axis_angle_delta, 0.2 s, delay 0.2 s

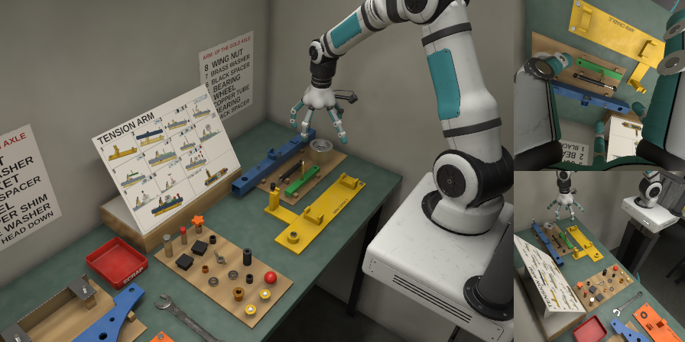R 548 -224 238, -1 0 -100, 54 84 -1, 123, tips 0 -72 147, 113 -37 129, 40 55 147, -40 55 147, -113 -37 129. Base. Camera -17 802 953, 49 -62 -61, -78 -63 2

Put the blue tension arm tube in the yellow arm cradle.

position: 6.8 -1.1 -6.1; rotation: 0.00 -0.02 -1.00 24.6; gripper: 9.3; thumb: 0.0 1.2 0.0; index: 0.0 0.0 0.0; middle: -1.1 -1.4 0.0; ring: 1.1 -1.4 0.0; little: 0.0 0.0 0.0
